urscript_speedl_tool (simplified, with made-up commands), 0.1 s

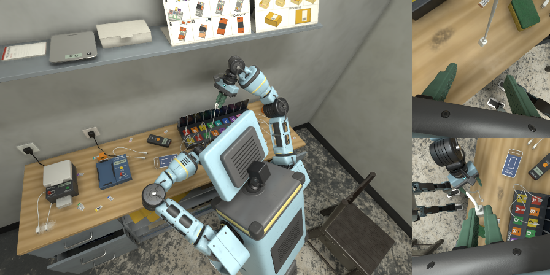R 108 709 771, -30 91 -30, -70 1 71, 10. L 72 1053 657, 21 90 39, 90 -2 -43, 73. Base. Camera 2036, 5 78 62, 100 -6 0

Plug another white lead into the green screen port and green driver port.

right: speedl(in_tool([0.000, 0.000, 0.000, 0.00, 0.00, 0.00]), a=5)
right: rq_move(254)
left: speedl(in_tool([0.014, -0.050, 0.064, -0.52, 0.15, 1.01]), a=5)
left: rq_move(94)
set_base([0.000, 0.000, 0.00])
